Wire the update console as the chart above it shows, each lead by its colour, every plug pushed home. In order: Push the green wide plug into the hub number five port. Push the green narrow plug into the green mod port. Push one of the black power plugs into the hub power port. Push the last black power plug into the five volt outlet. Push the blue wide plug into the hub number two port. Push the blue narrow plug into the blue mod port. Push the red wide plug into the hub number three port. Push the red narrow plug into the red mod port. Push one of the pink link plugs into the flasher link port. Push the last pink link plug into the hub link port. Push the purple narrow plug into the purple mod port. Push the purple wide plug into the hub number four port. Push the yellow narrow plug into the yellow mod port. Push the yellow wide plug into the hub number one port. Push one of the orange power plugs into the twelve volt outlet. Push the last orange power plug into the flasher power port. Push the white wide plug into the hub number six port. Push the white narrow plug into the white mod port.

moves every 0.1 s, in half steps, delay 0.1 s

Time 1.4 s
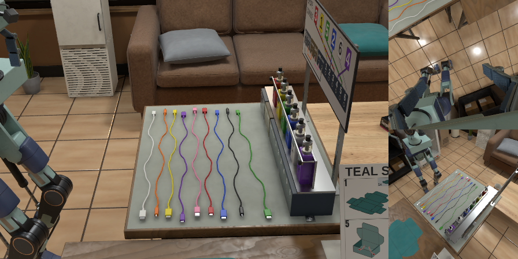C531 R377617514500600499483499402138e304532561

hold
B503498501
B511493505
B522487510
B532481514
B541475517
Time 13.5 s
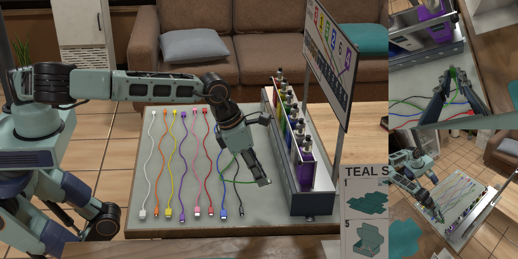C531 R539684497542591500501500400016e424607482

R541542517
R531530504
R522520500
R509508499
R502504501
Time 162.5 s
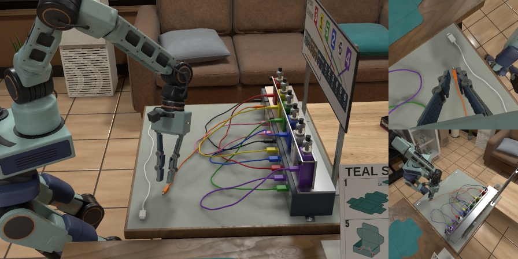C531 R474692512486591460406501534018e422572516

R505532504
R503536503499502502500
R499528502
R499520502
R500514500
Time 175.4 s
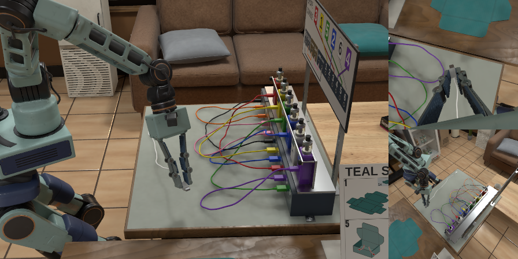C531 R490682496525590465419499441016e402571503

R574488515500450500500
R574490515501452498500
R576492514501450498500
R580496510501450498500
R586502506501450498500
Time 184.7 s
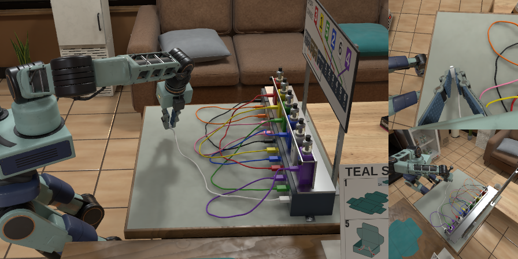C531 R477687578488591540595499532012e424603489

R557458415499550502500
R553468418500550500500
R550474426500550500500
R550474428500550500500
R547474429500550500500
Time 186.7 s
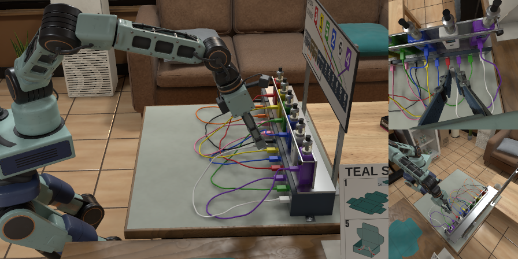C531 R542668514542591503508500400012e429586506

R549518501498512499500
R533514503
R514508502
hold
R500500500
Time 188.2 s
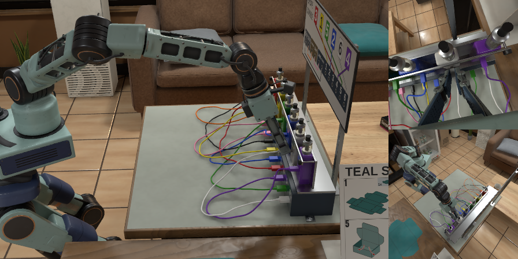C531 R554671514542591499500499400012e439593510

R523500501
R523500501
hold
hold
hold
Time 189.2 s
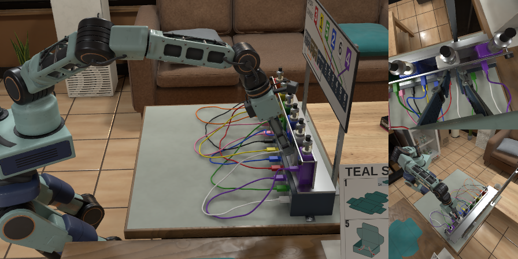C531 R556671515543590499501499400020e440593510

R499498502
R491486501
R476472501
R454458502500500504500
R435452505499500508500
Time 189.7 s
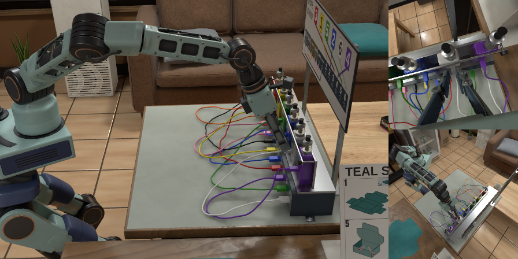C531 R551666515542591499500499400020e435588510

R413458511501500513500
R398468521500500520500
R395482534500500526500
R400492554501498529500
R419498575501498529500
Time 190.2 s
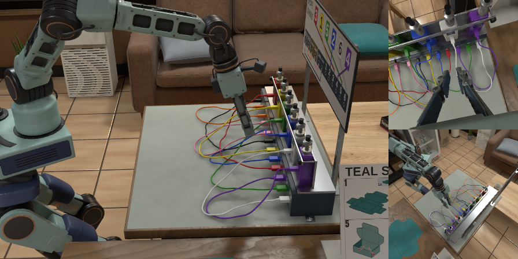C531 R526659523527596499501499400020e422575512

R438502591500500530500e518486540
R460506602501500529500e538498544
R473508597501500524500e544510540
R481508581500500520500e539514531
R485506567501500513500e530510526
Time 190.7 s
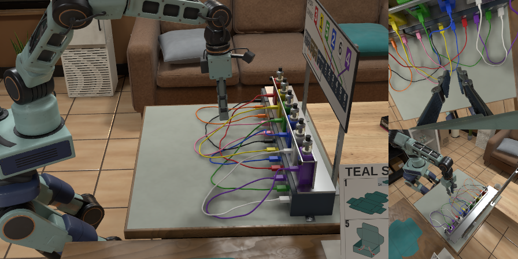C531 R515660547505600499501499400020e429574522

R490504550501500509500e522506520
R492504534501500507500e514506514
R497502518e508504508
hold
hold
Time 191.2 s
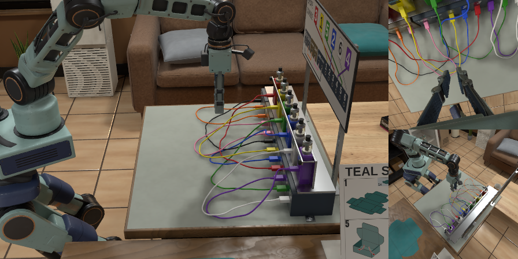C531 R513660555500600500501500400020e432575525

hold
R500502500500498500540
R500500500500500500540
R500500500500500500540
R500500500500500500540
R500500500500500500540
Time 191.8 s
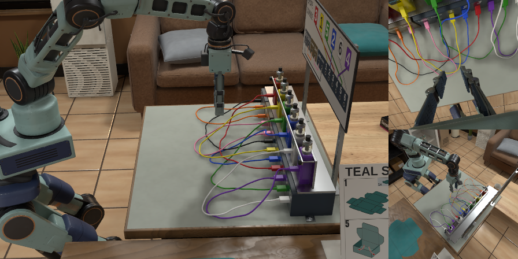C531 R513660555500600500501500400054e432575525

R500500500500500500540
R500500500500500500540
R500500500500500500540
R500500500500500500534
hold
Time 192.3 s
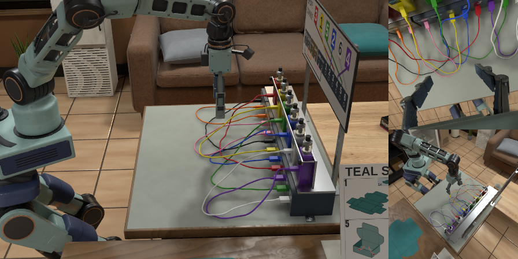C531 R513661555500600500501500400125e432575525

hold
hold
hold
hold
hold
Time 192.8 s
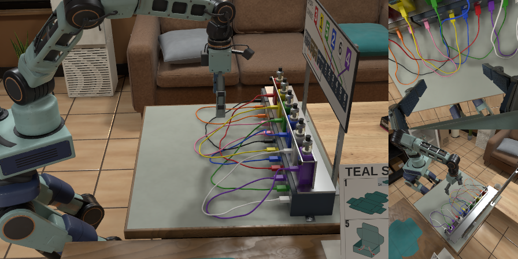C531 R513661555500600500501500400138e432575525

hold
hold
hold
hold
hold
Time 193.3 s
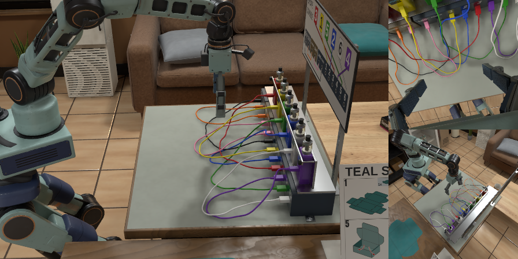C531 R513661555500600500501500400138e432575525

done
